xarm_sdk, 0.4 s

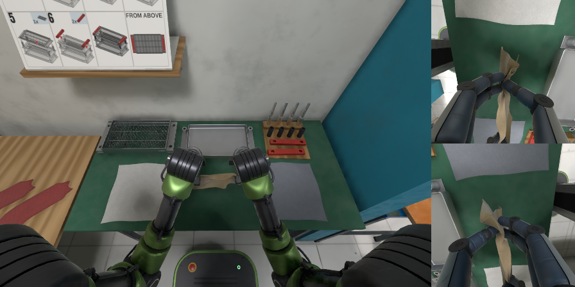R 409 -90 921, 0 0 -100, -100 1 0, 0, tips 0 -12 142, 12 0 144, -12 0 144. L 408 74 921, -1 0 -100, 100 -1 -1, 0, tips 0 7 141, 12 -6 145, -12 -7 144. Base. Head 0 55. Camera 104 0 1573, 57 0 -82, 0 -100 0
right.set_servo_cartesian([409.4, -90.1, 920.9, 179.9, -0.2, -90.7])
right.set_gripper_position(0)
right.move_thumb(0.0, -12.3, 142.1)
right.move_index(11.5, -0.1, 143.9)
right.move_middle(-11.5, 0.1, 143.8)
left.set_servo_cartesian([408.3, 74.1, 920.5, -179.6, 0.3, 89.3])
left.set_gripper_position(0)
left.move_thumb(0.0, 6.8, 141.5)
left.move_index(11.5, -6.3, 145.2)
left.move_middle(-11.5, -7.3, 144.4)
base.move(0.0, 0.0, 0.0)
head.move(-0.1, 54.9)

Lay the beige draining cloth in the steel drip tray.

right.set_servo_cartesian([414.2, -93.7, 932.8, 179.8, -0.6, -90.1])
right.set_gripper_position(2)
right.move_thumb(0.0, 1.9, 135.6)
right.move_index(11.5, -12.2, 137.9)
right.move_middle(-11.5, -12.0, 137.8)
left.set_servo_cartesian([413.3, 74.8, 932.6, -179.5, 0.2, 90.1])
left.move_thumb(0.0, -6.8, 134.6)
left.move_index(11.5, 7.8, 138.1)
left.move_middle(-11.5, 4.6, 138.9)
base.move(-0.2, 0.0, 0.0)
